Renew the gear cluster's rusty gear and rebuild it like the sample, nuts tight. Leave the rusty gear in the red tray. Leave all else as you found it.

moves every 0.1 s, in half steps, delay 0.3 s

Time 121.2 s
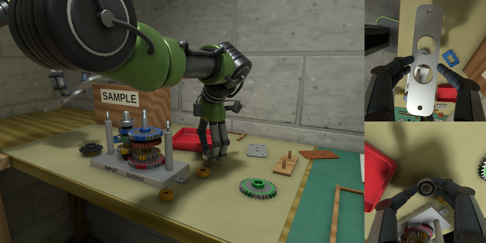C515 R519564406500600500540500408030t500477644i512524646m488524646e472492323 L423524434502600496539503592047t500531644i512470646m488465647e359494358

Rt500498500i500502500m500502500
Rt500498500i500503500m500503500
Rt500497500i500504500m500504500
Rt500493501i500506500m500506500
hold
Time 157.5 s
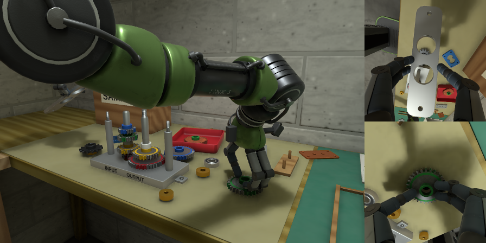C515 R533569377500600501537500407032t500476628i512524631m488524631e470493313 L423524433502600496539503592047t500532645i512470646m488465646e359494358

Rt500503501i500495500m500495500
Rt500503501i500495500m500495500
Rt500503501i500501500m500501500
R498508496499500502500t500499501i500499500m500499500
Rt500503498i500496498m500496498
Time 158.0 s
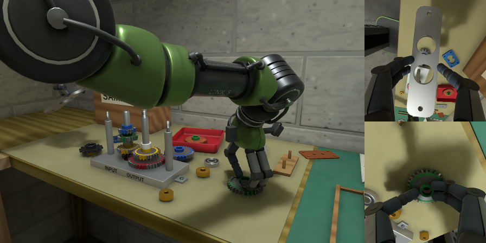C515 R534569377501600501537501407021t500481628i512518631m488518630e470494313 L423524434502600496539503592047t500532645i512470646m488465646e359494359

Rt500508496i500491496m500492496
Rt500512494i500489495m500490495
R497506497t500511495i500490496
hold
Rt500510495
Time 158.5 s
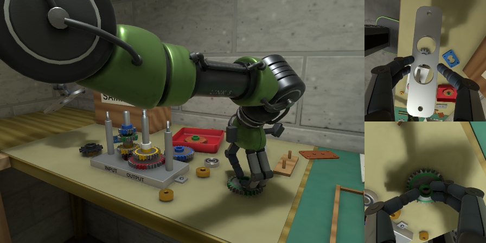C515 R534569376500600501536500407017t500483627i512517630m488516630e470493314 L423524433502600496539503592047t500532645i512470646m488465646e359494359

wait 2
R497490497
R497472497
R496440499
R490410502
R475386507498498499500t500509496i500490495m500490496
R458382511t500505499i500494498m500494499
